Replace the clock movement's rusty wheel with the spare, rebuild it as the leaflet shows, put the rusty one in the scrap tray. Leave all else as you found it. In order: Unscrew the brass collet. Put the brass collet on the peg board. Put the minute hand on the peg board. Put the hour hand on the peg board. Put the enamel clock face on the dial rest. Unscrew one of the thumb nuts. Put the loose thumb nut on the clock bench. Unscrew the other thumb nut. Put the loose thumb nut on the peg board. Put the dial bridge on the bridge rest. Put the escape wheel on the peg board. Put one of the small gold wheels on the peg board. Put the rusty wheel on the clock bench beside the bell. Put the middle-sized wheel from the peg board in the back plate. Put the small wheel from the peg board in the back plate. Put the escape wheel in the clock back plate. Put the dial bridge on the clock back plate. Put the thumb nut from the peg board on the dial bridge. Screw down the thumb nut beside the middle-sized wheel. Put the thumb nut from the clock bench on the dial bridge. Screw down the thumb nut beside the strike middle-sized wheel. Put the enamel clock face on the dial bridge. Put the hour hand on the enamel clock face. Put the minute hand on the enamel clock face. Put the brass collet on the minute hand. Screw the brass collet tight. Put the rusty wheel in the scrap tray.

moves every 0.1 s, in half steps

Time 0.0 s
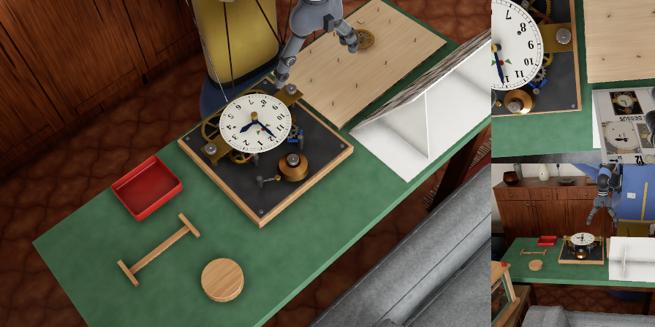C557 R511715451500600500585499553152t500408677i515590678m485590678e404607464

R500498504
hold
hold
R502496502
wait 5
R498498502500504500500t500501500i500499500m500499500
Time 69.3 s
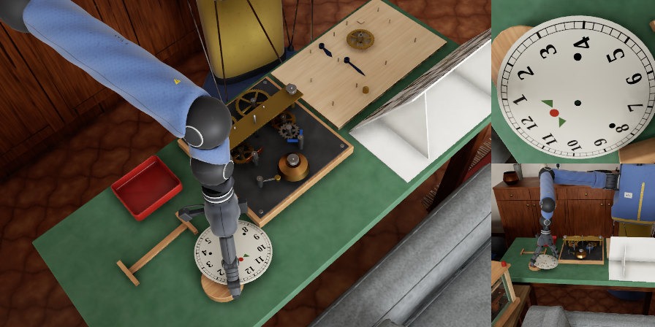C557 R460766366502598479490521597152t500396669i515602671m485603671e377659451

R502498502
R502500504
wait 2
R500498502
hold
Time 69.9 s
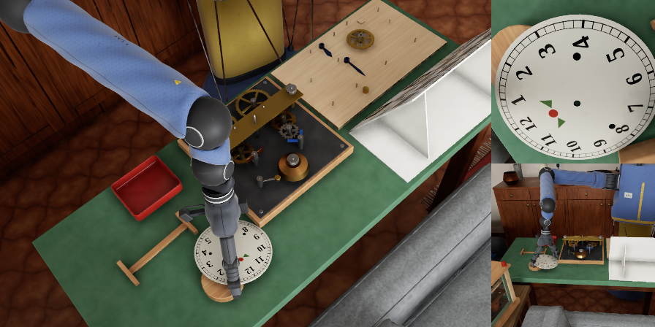C557 R461767366502598479490521597152t500396669i515602671m485603671e377659451

R502500502
hold
hold
R500496502
hold
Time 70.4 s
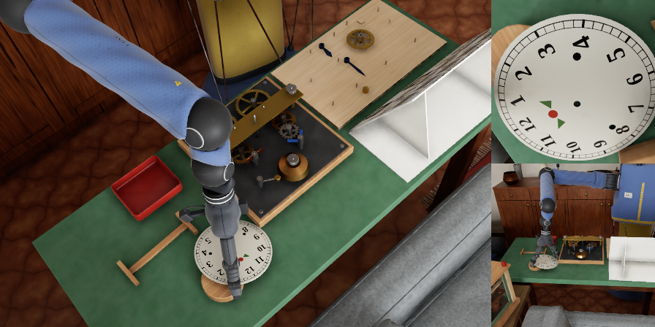C557 R461767366502598480490520597152t500396669i515602671m485603671e377659451

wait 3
Rm500499500
hold
R502496498
R500496496
R500496494
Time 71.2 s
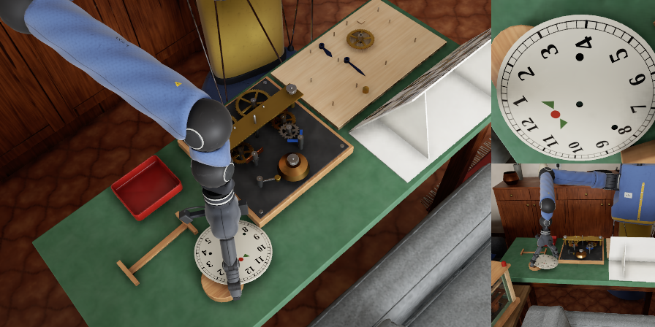C557 R461767365502598480490521597152t500396669i515603671m485602671e378659451

R500496492m500501500
R500496492
R500496492
R500496492
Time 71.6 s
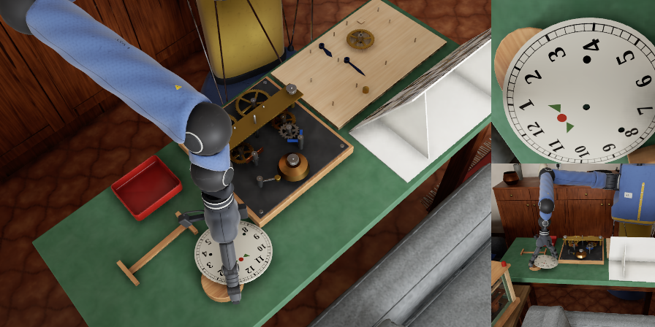C557 R460767363502598480490521597152t500396669i515603670m485603670e379660450

R498496492i500499501
R498496490
R500498492i500498501
R500498492i500497502m500498501
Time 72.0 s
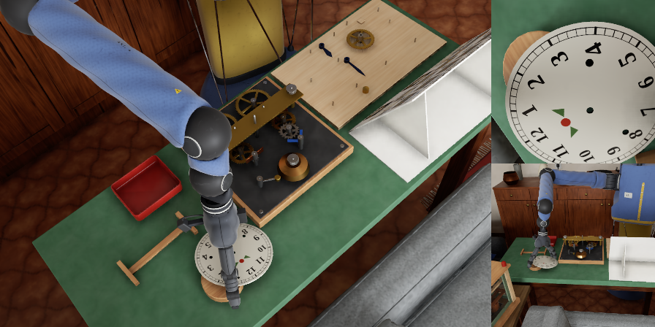C557 R460767361502598480490520597152t500396669i515604670m485604670e380660450

R500498492
R500498492i500497502
R500496492m500497501
R500496490i500496502
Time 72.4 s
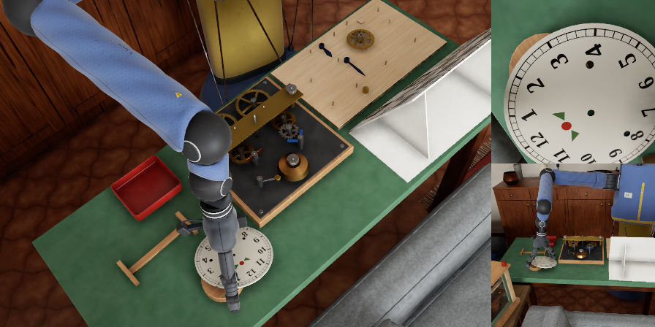C557 R460767358502598480490520597152t500396669i515604670m485603670e382660449

R500498490m500497501
R500498492
R500498494i500496501m500498501
hold
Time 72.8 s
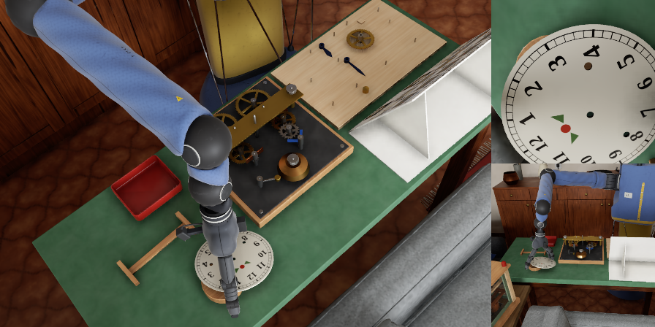C557 R460767356502598480490520597152t500396669i515603671m485602670e383660449

hold
hold
R504496506498502500500
R505496512498504500500i500498502m500499502
R507496514496504500500
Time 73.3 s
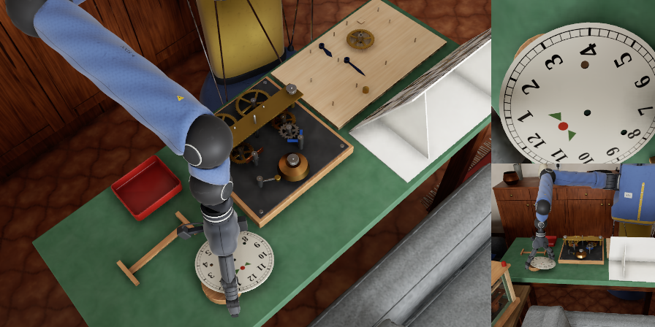C557 R460767357502598480491520598152t500396669i515601671m485601671e383660449

R507496516498504500500m500500501
R505496516500506500500i500499501m500500499
R505496514i500501500m500501499
Ri500502499
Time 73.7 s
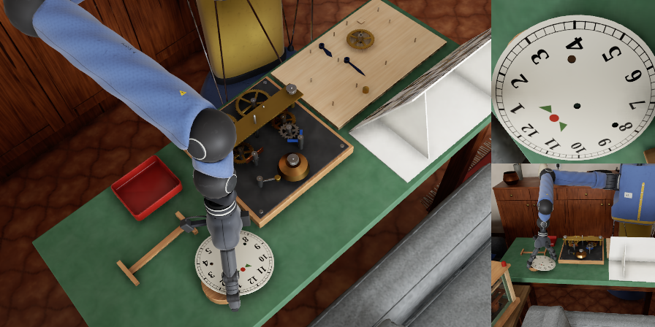C557 R461767360501598480494521598152t500396669i515601672m485601671e382660449

R502496504
Ri500501499
hold
hold
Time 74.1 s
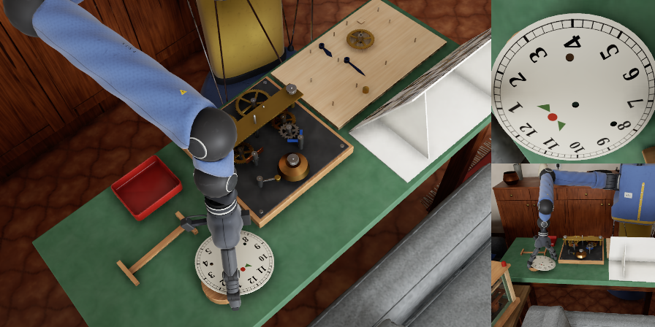C557 R461767360501598479494521598152t500396669i515602671m485603671e382660449

R502478504502494502500
R502462504506486502500
R504468502508480504500
R502488502508474508500
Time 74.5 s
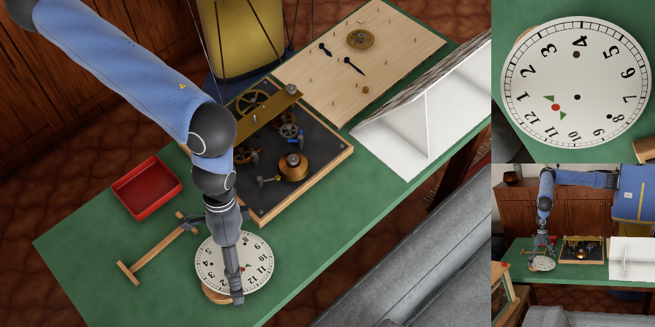C557 R462762360501599483485517597152t500396669i515602671m485603671e384657449

R504496502506470510500e536488494
R504496504503470512500
R502494504501470512500
R504496506503470512500
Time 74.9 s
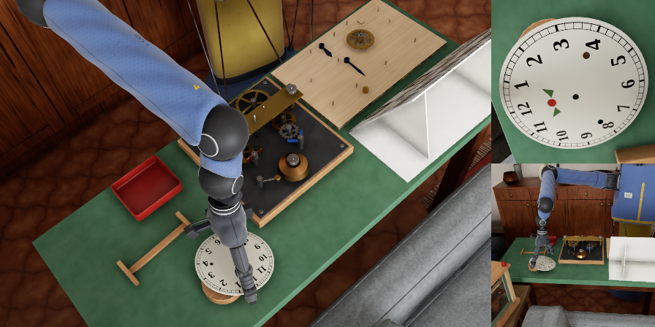C557 R462762361497599486461511591152t500396669i515602671m485603671e391654449

R504498506503470512500
R502498504501470512500
R502498504499470512500
R502498504499470512500
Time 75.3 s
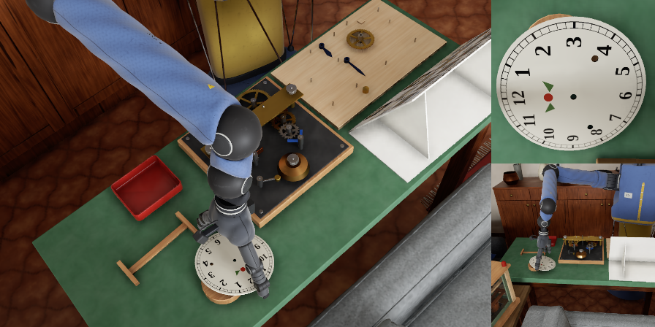C557 R462762361491599486440506580152t500396669i515602671m485603671e396652448

R502500504497470512500
R504498504497470512500
R502498504497472512500
R502502504497474512500
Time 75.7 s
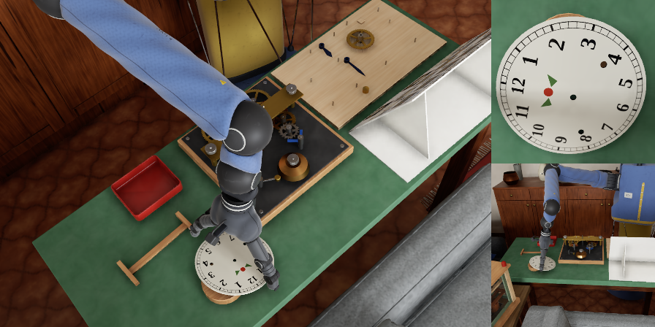C557 R463762361486597482423500564152t500396669i515602671m485603671e399649448

R500510504496474510500
R500514502496474508500e506500498
R500510500498484504500
hold
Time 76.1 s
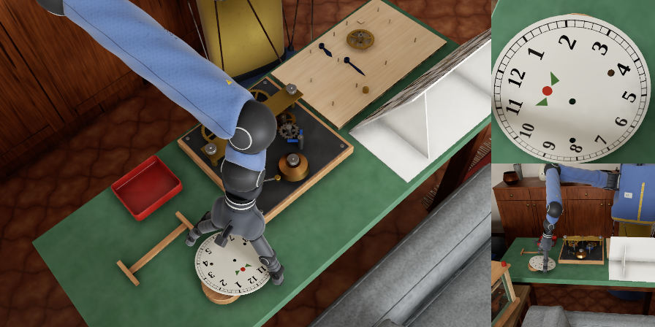C557 R462765361484596478413497549152t500396669i515602671m485603671e400648449

hold
hold
R500498504i500499501m500498501
R500502502t500503502i500496502m500496502
R500504500t500499500i500499501m500498501
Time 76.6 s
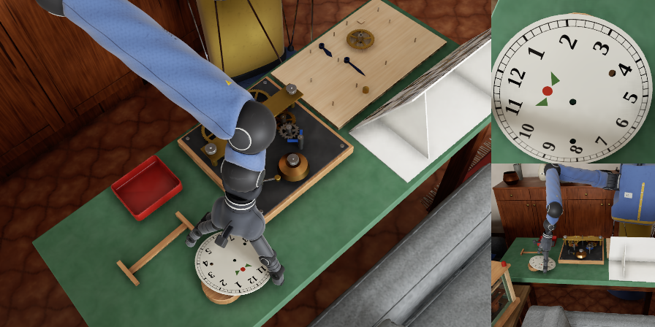C557 R462766361484596478413497549152t500396669i515602672m485601672e399648448

R500506500t500503502i500496502m500496502
R500506500t500501501i500500501m500500501
R500506500t500504502i500497501m500498501
R500506502t500501501i500501500m500501500
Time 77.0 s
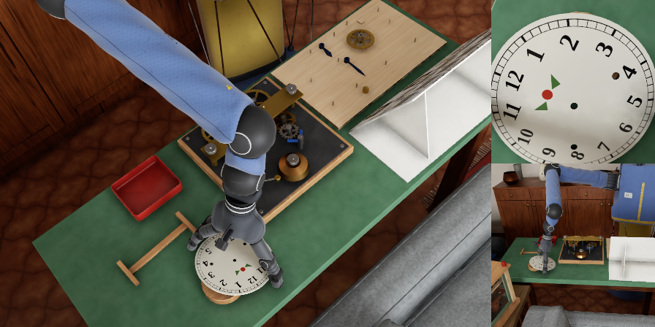C557 R462768360484596478413497550152t500398671i515600673m485600673e400649448

R500506502
R500504500t500499500
hold
R502496502498498500500
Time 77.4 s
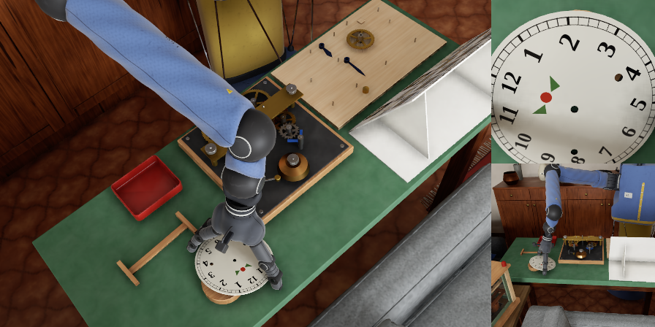C557 R462770360484596478413497550152t500398671i515600673m485600673e400650448

hold
R500496504500500500500
hold
Rt500507504i500493504m500494504
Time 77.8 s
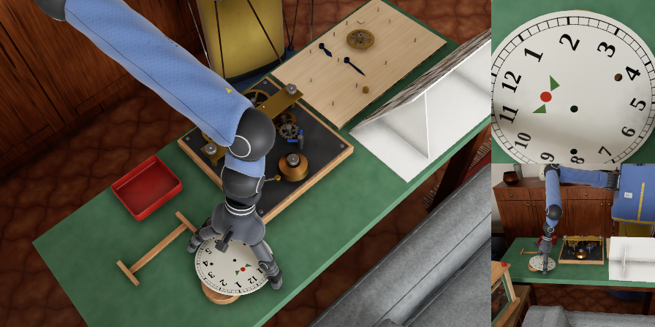C557 R462770360484596477413497549152t500398671i515600673m485600673e399650448

Ri500492504m500488505
Rt500507504i500492504m500493504
Rt500500499i500498501m500498501
Rt500503501i500497501m500498501
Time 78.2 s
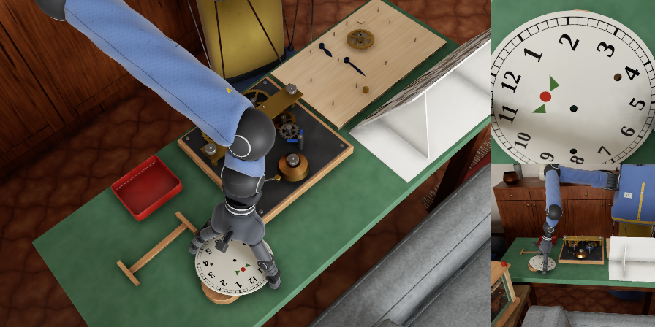C557 R462770360484596477413497549152t500403674i515595676m485595676e399650448

Rt500506502i500495502m500494502
Rt500509504i500493503m500492503
hold
Rt500508504i500493503
Rm500493503
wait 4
R502494502
R502490502
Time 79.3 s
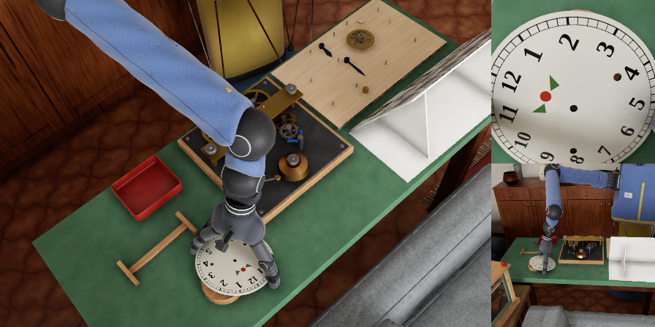C557 R462769360484596477413497549152t500404674i515594676m485594676e400650448

R500488500
R498488500502500498500
R496490498506500496500
R494492494510500494500
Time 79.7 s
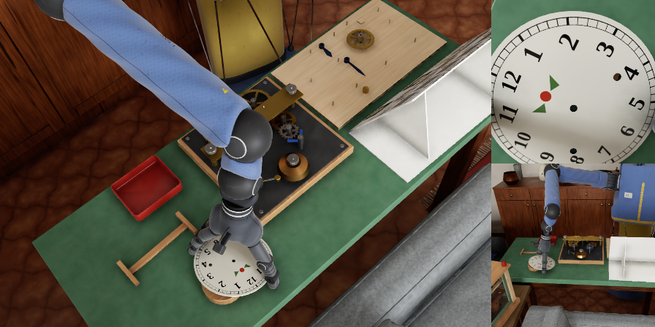C557 R461768359486597480413497549152t500404674i515594676m485594676e399650448

R494492490516500493500
R491492486520500491500
R491492486520500491500
R491492488518500491500
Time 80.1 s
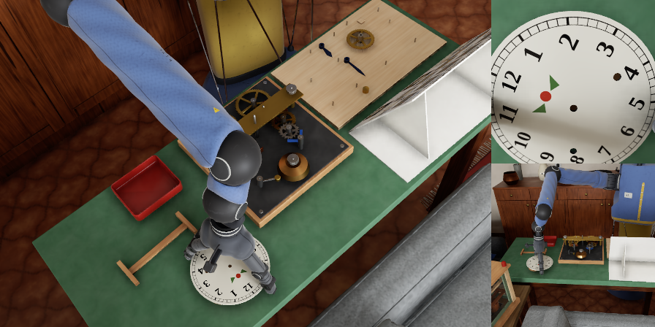C557 R460768356493600495412496548152t500404674i515594676m485594676e403653446

R492492492516500493500
R494492494510500494500
R500494498504500498500
R500496502502502500500
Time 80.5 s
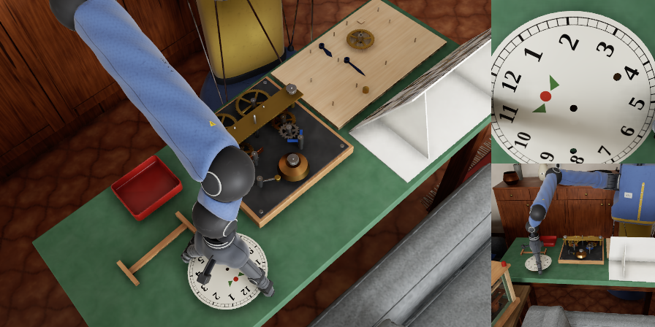C557 R459767355496600502412496548152t500404674i515594676m485594676e406655445

hold
hold
R494496494t500509504i500494502
R487498483
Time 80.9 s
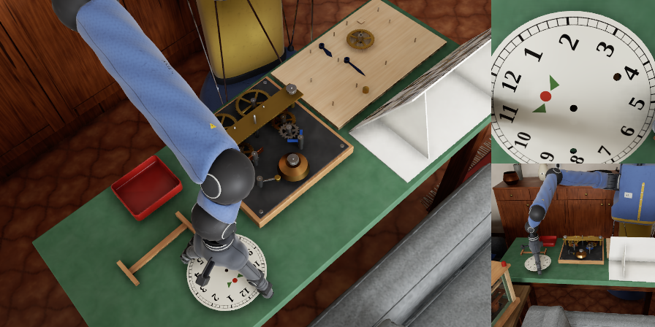C557 R458767353496600503413495548152t500404674i515594676m485594676e407656445

R485498481
R487498483
R492494492
hold
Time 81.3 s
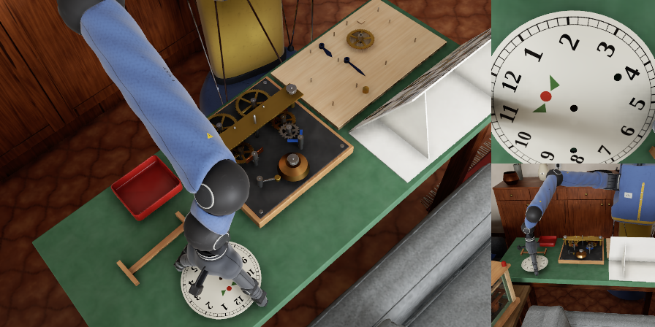C557 R455768350496600503413495549152t500404674i515594676m485594676e410657444

R502494502
hold
hold
R502498504
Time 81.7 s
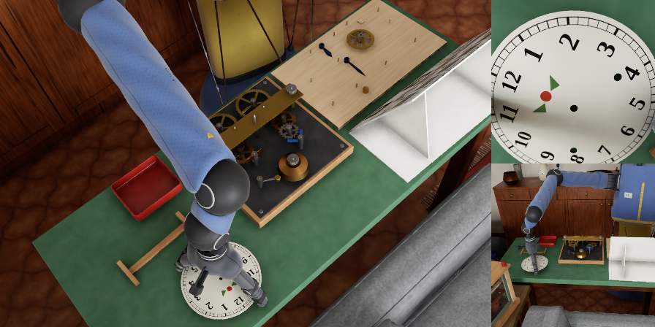C557 R455768350496600503413495549152t500404674i515594676m485594676e410657444

R500498504
R500498504
R500498504
R502500502
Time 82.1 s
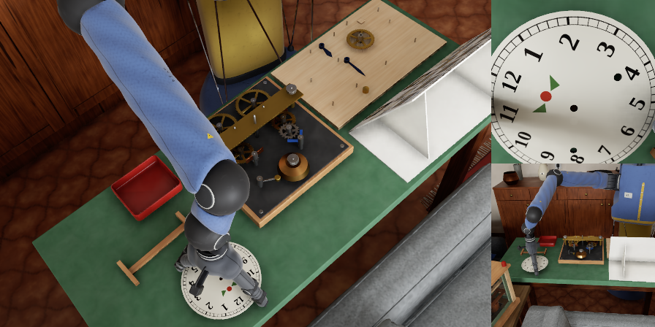C557 R455769350496600502413495548152t500404674i515594676m485594676e409658444

hold
R502498504
R500498504
R500500504
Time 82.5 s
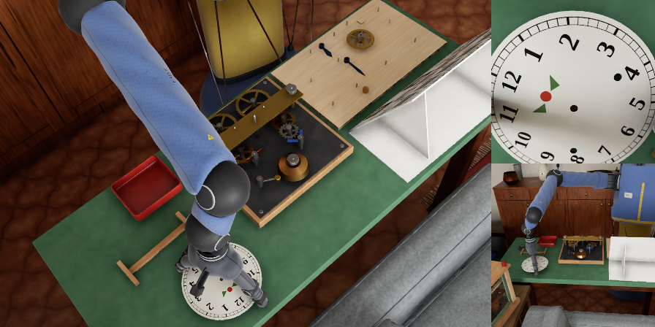C557 R455769350496600502413495548152t500404674i515594676m485594676e410658444

hold
R500494502
hold
R502496504
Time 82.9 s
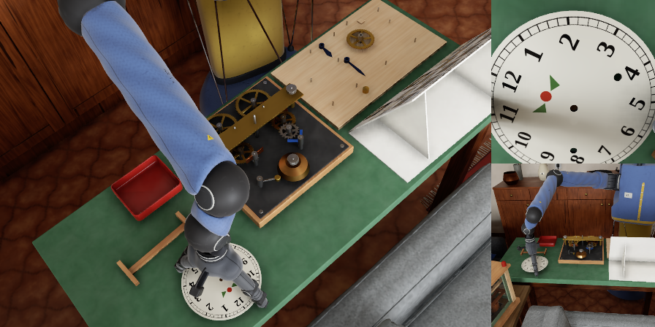C557 R455769350496600502413495549152t500404674i515594676m485594676e410658444

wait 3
Rt500507503i500495502m500494503
Rt500503501i500498501m500497501
Rt500499500i500501500m500501500
Rt500498499i500502499m500502499
R500496504t500497498i500503498m500503498
Rt500497497i500504497m500504497
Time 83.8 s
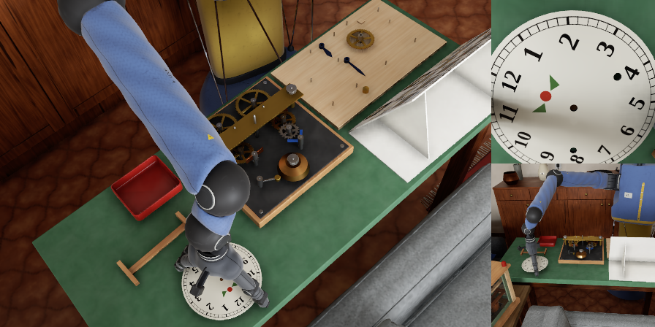C557 R455769350496600502413495549152t500402673i515596675m485596675e410658444

Rt500492494i500507495m500506495
Rt500494496i500505497m500505496
Rt500496498
Rm500502499
Rt500501501
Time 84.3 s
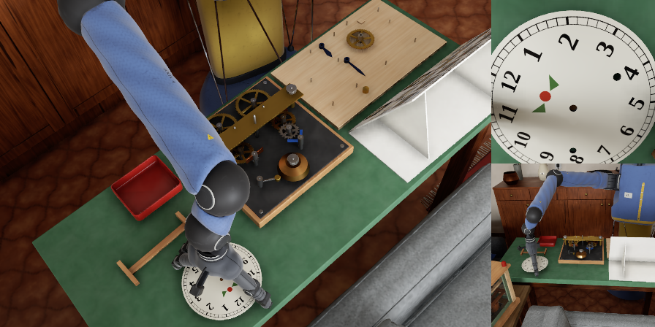C557 R455769350496600502413495549152t500395669i515602671m485602671e409658444

hold
hold
R502476502
R500456502
R502450504
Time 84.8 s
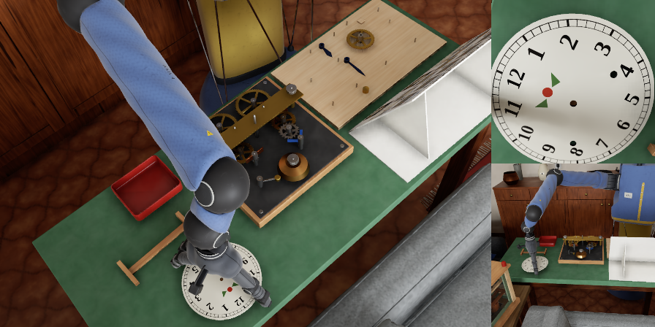C557 R455765350496600502413495549152t500396669i515602671m485603670e410656445

R502456504
R500474504
R500490502
hold
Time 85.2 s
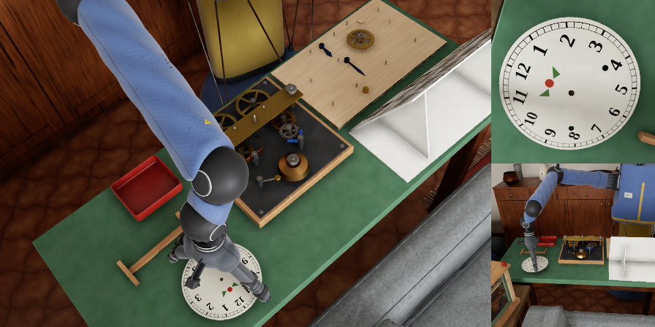C557 R455759350496600502413495548152t500396669i515602671m485603670e410653445

hold
hold
R502494504t500502501i500499501m500498501
Rt500506504i500495504m500494504
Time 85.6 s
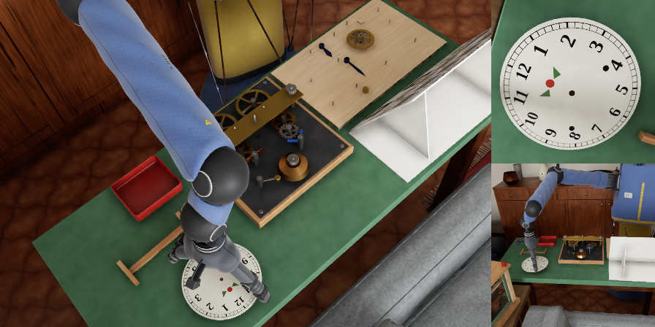C557 R455759350496600502413495548152t500397670i515602671m485602671e410653445

Rt500510506i500491506m500490506
Rt500510506i500489506m500490506
Rt500507504m500492505
hold
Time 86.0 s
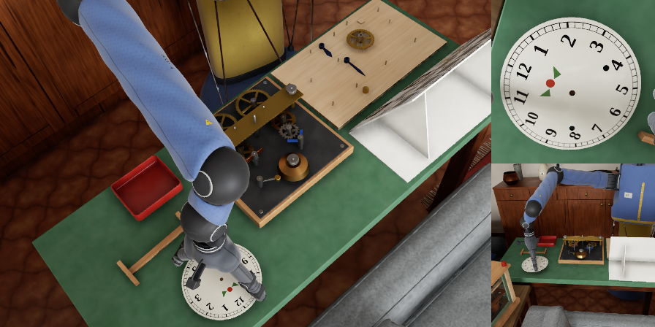C557 R455759350496600503413495548152t500407676i515592677m485592677e410653445

hold
hold
R499480512500506500500t500504500i500495500m500496500
R499466520500516500500t500512500i500487500m500488500
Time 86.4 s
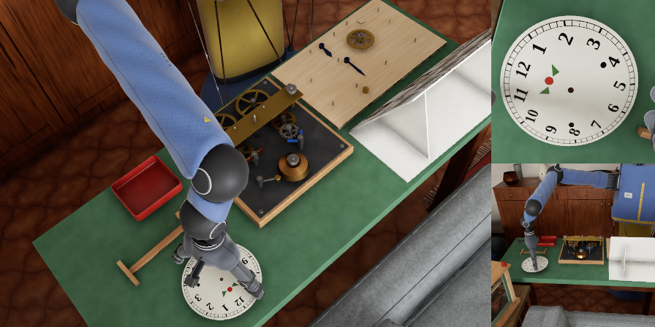C557 R455757351496600503414495552152t500410677i515588678m485588679e409652446

R499466534498542500500i500488500
R496478546498570500500t500510500i500488500m500490500
R494482550500582498500t500508500i500488500m500490500
R496484550500582498500t500507500i500488500m500489500e454510504
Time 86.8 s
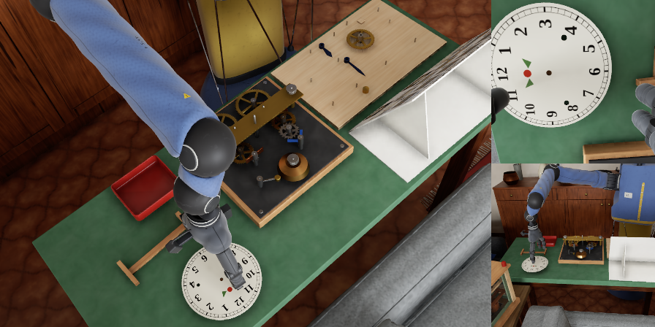C557 R454752360498600503452497588126t500424677i515571678m485574679e397651448

R498484552500580500500t500506500i500488500m500490500e456508506
R498484552500580500500t500506500i500488500m500490500e456508508
R498484550500582498500t500507500i500488500m500489500e456506510
R498484550502582498500t500508500i500488500m500489500e460506510
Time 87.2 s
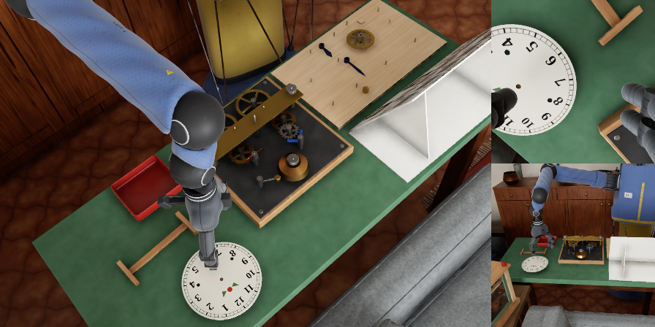C557 R454749371500600502513498599105t500431677i515557678m485561679e385651451

R496484550502582500500t500508500i500488500m500489500e461502512
R498486550500580500500t500509500i500488496m500489500e463498512
R498484550500580500500t500509500i500488491m500489498e463498514
R498484552500582500500t500509499i500487484m500488492e467500513
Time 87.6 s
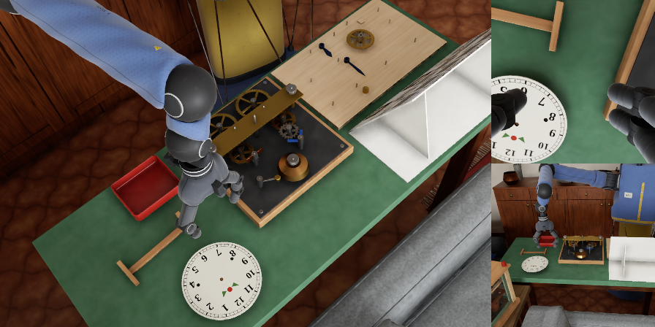C557 R453747380501600501562498578084t500440677i515544675m485550678e375650455

R498484550502582500500t500509500i500488486m500488487e469500513
R496484550502580500500t500509499i500490491m500488484e471496513
R496484550502580500500t500512492i500492496m500489488e473496513
R498484550500582500500t500512488i500498499m500490494e477492513
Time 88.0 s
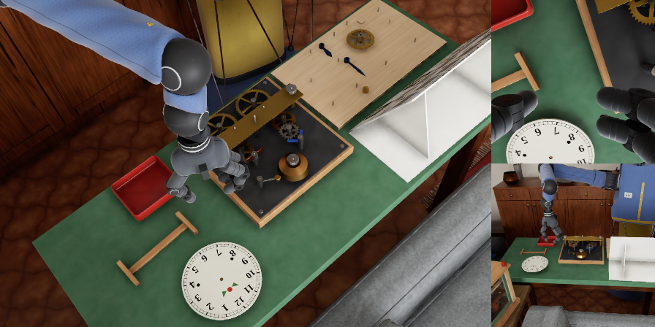C557 R452744392502600500598498519054t500455673i515529660m485532661e367648458

R498484550500582502500t500512484i500497499m500497498e479490513
R498484550502580502500t500512488i500498500m500496500e481490513
R498484550502580500500t500509493e481490513
R498486550502582500500t500506499i500499500m500499500e481490513
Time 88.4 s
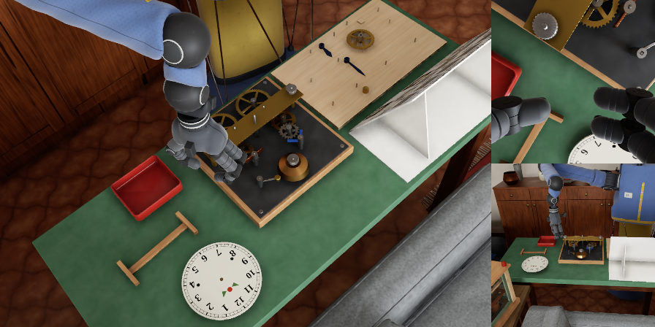C557 R451741403500600499591499458037t500468659i515527660m485528660e362645462

R498486550502582500500t500496504i500498499m500498499e481490513
R498486550502580500500t500493503i500499500m500499500e483490513
R498490552502578500500t500503499e485476519
R498494552502578500500t500506497e485480517
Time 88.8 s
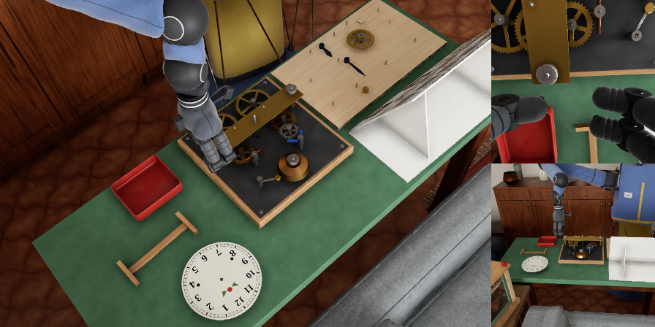C557 R450739414500600500549500413037t500467661i515527660m485527660e358640466

R498496550502572500500e483492513
R496502542502560500500e487484515
R497502530500542500500e495474516
R501498516500520500500e500484508
